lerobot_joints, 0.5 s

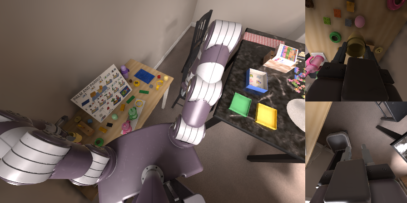R joints 36 41 -1 126 0 14 -36, 335 -385 249, 1 -1 -100, 0 -100 1, 35. L joints 47 18 67 69 0 26 83, 307 456 182, 0 0 -100, 77 64 0, 55. Torso joints 831. Base. Camera 3 -20 937, 44 -15 -89, -32 -95 0
{"right_j1.pos": 35.7, "right_j2.pos": 40.8, "right_j3.pos": -1.5, "right_j4.pos": 125.7, "right_j5.pos": 0.0, "right_j6.pos": 14.5, "right_j7.pos": -35.7, "right_grip.pos": 37, "left_j1.pos": 47.3, "left_j2.pos": 18.5, "left_j3.pos": 66.5, "left_j4.pos": 68.8, "left_j5.pos": -0.5, "left_j6.pos": 26.0, "left_j7.pos": 82.8, "left_grip.pos": 58, "t1.pos": 830.5, "forward.pos": 0.0, "left.pos": 0.0, "turn_left.pos": 0.0}

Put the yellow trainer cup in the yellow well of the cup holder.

{"right_j1.pos": 35.8, "right_j2.pos": 40.9, "right_j3.pos": -1.4, "right_j4.pos": 125.7, "right_j5.pos": 0.2, "right_j6.pos": 14.3, "right_j7.pos": -36.0, "right_grip.pos": 37, "left_j1.pos": 24.2, "left_j2.pos": 10.7, "left_j3.pos": 68.6, "left_j4.pos": 75.9, "left_j5.pos": 0.2, "left_j6.pos": 25.1, "left_j7.pos": 105.3, "left_grip.pos": 48, "t1.pos": 831.5, "forward.pos": 0.0, "left.pos": 0.0, "turn_left.pos": 0.0}
